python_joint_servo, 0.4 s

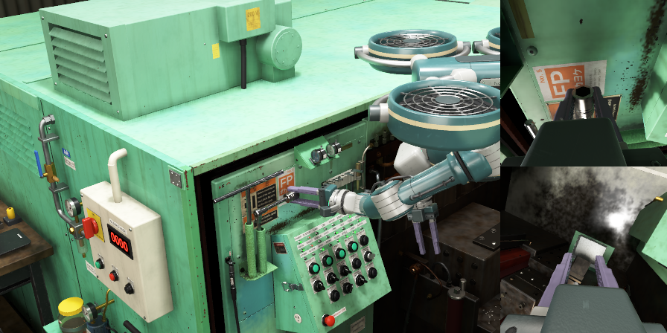R joints -34 22 -17 126 26 -90 -35, 70 -129 1169, -19 26 -95, 85 -44 -29, 34. L joints 60 0 -111 71 -38 -55 30, 466 -125 1360, 86 -49 -10, -10 4 -99, 25. Torso joints 1004. Camera 390 1493 2190, 11 -90 -41, -99 -9 -6
right.servo_j([-0.594, 0.385, -0.299, 2.195, 0.457, -1.567, -0.619])
right.gripper.move(0.034)
left.servo_j([1.039, -0.002, -1.940, 1.234, -0.663, -0.957, 0.532])
left.gripper.move(0.025)
torso.move(1.004)

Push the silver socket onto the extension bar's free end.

left.servo_j([0.990, -0.068, -1.970, 1.153, -0.696, -1.004, 0.491])
left.gripper.move(0.000)
